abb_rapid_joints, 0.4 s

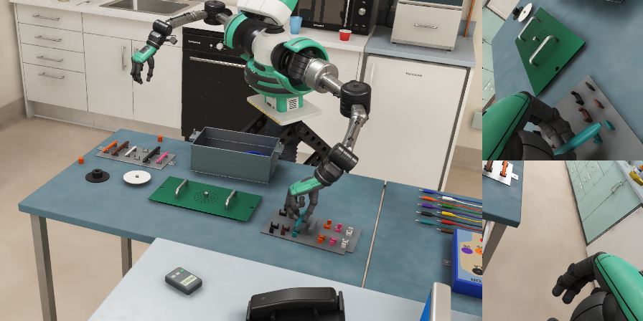R joints 45 97 -38 125 83 -52 20, 448 -330 972, -1 0 -100, 97 26 0, 25, tips 15 27 125, 24 67 126, 6 66 125, -10 40 66, -21 39 60. L joints 115 96 -117 53 129 -77 -102, 337 698 891, 6 15 -99, -65 76 7, 8, tips 15 -35 124, 24 -57 126, 6 -58 125, -10 -43 56, -22 -42 51. Torso joints 236. Base. Camera 1170 1825 1750, -43 -78 -45, -89 46 6
T_ROB_R: MoveAbsJ [45.2,97.3,-37.7,125.1,83.3,-51.6,20.1], vmax, fine, tool0;
T_ROB_R: g_MoveTo 24.7;
T_ROB_R: Set_thumb [15.0,26.8,124.6];
T_ROB_R: Set_index [24.0,66.8,125.8];
T_ROB_R: Set_middle [5.8,66.2,125.1];
T_ROB_R: Set_ring [-9.9,39.8,66.0];
T_ROB_R: Set_little [-21.2,38.9,59.5];
T_ROB_L: MoveAbsJ [115.0,95.6,-117.0,52.6,128.7,-77.2,-102.0], vmax, fine, tool0;
T_ROB_L: g_MoveTo 7.5;
T_ROB_L: Set_thumb [14.8,-34.9,124.3];
T_ROB_L: Set_index [23.8,-57.1,125.6];
T_ROB_L: Set_middle [5.8,-57.9,124.6];
T_ROB_L: Set_ring [-10.0,-43.1,55.5];
T_ROB_L: Set_little [-21.7,-41.5,51.0];
Set_torso [236.4];
Set_base [0.0,0.0,0.0];

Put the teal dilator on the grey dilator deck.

T_ROB_R: MoveAbsJ [45.2,97.4,-37.7,125.2,83.3,-51.5,20.0], vmax, fine, tool0;
T_ROB_R: g_MoveTo 24.8;
T_ROB_R: Set_thumb [15.0,26.4,124.6];
T_ROB_R: Set_index [24.0,67.6,125.8];
T_ROB_R: Set_middle [5.8,66.1,125.1];
T_ROB_R: Set_ring [-10.0,39.8,66.2];
T_ROB_R: Set_little [-20.9,38.9,59.5];
T_ROB_L: MoveAbsJ [112.9,93.8,-120.3,50.5,133.7,-74.8,-103.6], vmax, fine, tool0;
T_ROB_L: g_MoveTo 0.0;
T_ROB_L: Set_thumb [16.1,-46.4,120.8];
T_ROB_L: Set_index [22.7,-51.3,123.7];
T_ROB_L: Set_middle [5.7,-53.6,122.8];
T_ROB_L: Set_ring [-10.3,-42.5,55.6];
T_ROB_L: Set_little [-21.3,-41.5,51.1];
